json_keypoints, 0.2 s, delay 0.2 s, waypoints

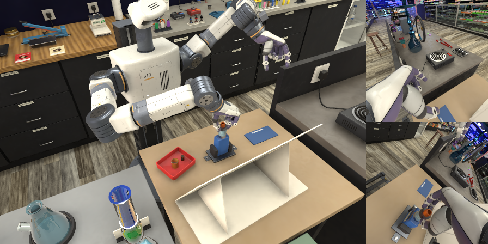R 532 50 144, 0 -2 -100, 2 100 -2, 22, tips 14 28 124, 24 65 125, 6 65 125, -10 40 62, -21 39 56. L 504 329 289, 48 -16 -87, -31 -95 0, 48, tips 16 -4 124, 15 -89 125, 6 -43 74, -10 -40 66, -21 -39 60. Base. Camera 1040 -427 743, -66 40 -64, 55 84 -4
{"right": {"points": [532.3, 51.9, 264.0, 531.5, 28.7, 144.4, 532.5, 70.8, 143.6], "thumb": [13.9, 28.0, 123.7], "index": [24.0, 65.2, 125.2], "middle": [6.3, 65.0, 124.7], "ring": [-9.7, 39.9, 62.1], "little": [-20.6, 39.4, 55.7]}, "left": {"points": [447.2, 347.9, 393.0, 493.7, 297.0, 289.1, 515.0, 361.4, 289.2], "thumb": [15.6, -3.6, 124.3], "index": [15.2, -89.3, 125.4], "middle": [6.3, -43.5, 73.9], "ring": [-9.8, -40.2, 65.9], "little": [-21.1, -39.3, 59.8]}, "base": [0.0, 0.0, 0.000]}

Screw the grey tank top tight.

{"right": {"points": [531.2, 52.7, 265.0, 520.5, 41.9, 145.1, 540.9, 60.2, 144.8], "thumb": [17.6, 49.9, 116.5], "index": [22.2, 55.2, 122.2], "middle": [6.1, 54.7, 120.7], "ring": [-9.6, 40.4, 57.8], "little": [-20.6, 39.6, 53.3]}, "left": {"points": [447.3, 347.7, 392.5, 493.2, 296.6, 288.3, 514.8, 362.0, 288.5], "thumb": [15.5, -3.7, 124.3], "index": [15.2, -89.4, 125.4], "middle": [6.3, -43.5, 73.7], "ring": [-9.8, -40.4, 65.4], "little": [-21.3, -40.2, 58.2]}, "base": [0.1, -0.2, -0.001]}
